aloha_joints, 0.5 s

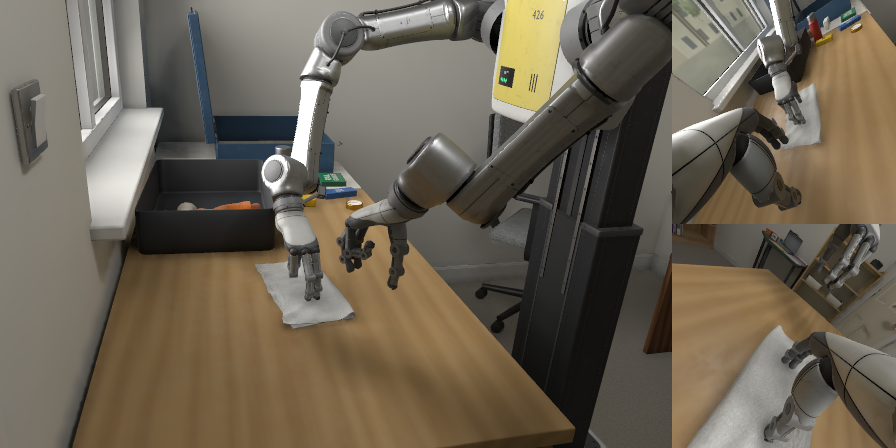R joints 85 14 -141 72 45 23 40, 590 58 20, 0 2 -100, -12 99 2, 91, tips 10 -3 134, 26 104 135, 7 104 135, -11 43 71. L joints 77 78 -124 115 2 -2 71, 518 284 152, 0 0 -100, -56 83 0, 69, tips 12 -8 134, 26 -93 135, 7 -94 136, -11 -44 71. Torso joints 832. Base. Camera 791 1065 551, -24 -90 -36, -97 23 5
[1.343, 1.354, -2.170, 2.002, 0.040, -0.042, 1.239, 0.66, 0.012, -0.008, 0.134, 0.026, -0.093, 0.135, 0.007, -0.094, 0.136, -0.011, -0.044, 0.071, 1.487, 0.239, -2.462, 1.254, 0.789, 0.400, 0.697, 0.88, 0.010, -0.003, 0.134, 0.026, 0.104, 0.135, 0.007, 0.104, 0.135, -0.011, 0.043, 0.071, 0.832, 0.000, 0.000, 0.000]

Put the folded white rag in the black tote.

[1.343, 1.353, -2.170, 1.999, 0.042, -0.040, 1.239, 0.67, 0.012, -0.009, 0.134, 0.026, -0.093, 0.135, 0.007, -0.094, 0.136, -0.011, -0.044, 0.072, 1.467, 0.227, -2.471, 1.224, 0.789, 0.411, 0.698, 0.88, 0.010, -0.003, 0.134, 0.026, 0.104, 0.135, 0.007, 0.104, 0.135, -0.011, 0.043, 0.071, 0.832, 0.000, 0.000, 0.000]
